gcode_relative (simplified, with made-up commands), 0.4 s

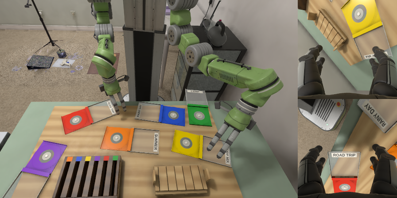R 411 -69 56, -2 4 -100, 78 63 1, 126, tips 18 -71 147, 18 71 147, -18 71 146, -18 -71 146. L 612 399 135, 41 -25 -88, -69 54 -48, 126, tips 18 71 147, 18 -71 147, -18 -71 147, -18 71 147. Base. Camera 906 152 662, -66 -6 -75, -14 99 4

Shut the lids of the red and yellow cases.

T1 G91 G1 X-3.4 Y-7.3 Z-7.1 A-0.1 B0.3 C-1.3 S126.1
T2 G91 G1 X-11.8 Y55.8 Z-40.0 A6.5 B12.6 C14.3 S126.1
